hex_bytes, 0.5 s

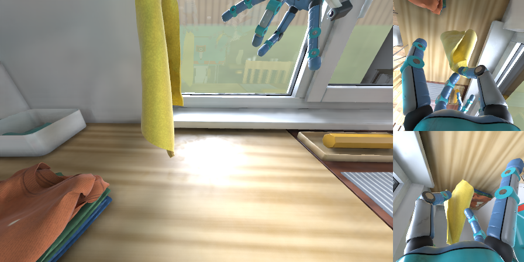R 119 -8 303, -50 87 2, -53 -29 -79, 39, tips 0 -26 123, 94 0 111, 0 26 123, -96 0 108. L -57 -96 295, -1 100 2, -81 -2 59, 1, tips 0 9 120, 75 0 122, 0 -6 119, -75 0 121. Base. Head 0 30. Camera 274, 0 50 87, 100 0 0

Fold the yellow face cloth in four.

9227338266DB61E5A0ABB8007F380080080080080080D8018008008008087FD7E882482D7FFFFF800800800800800800800800800800800800800800800800800
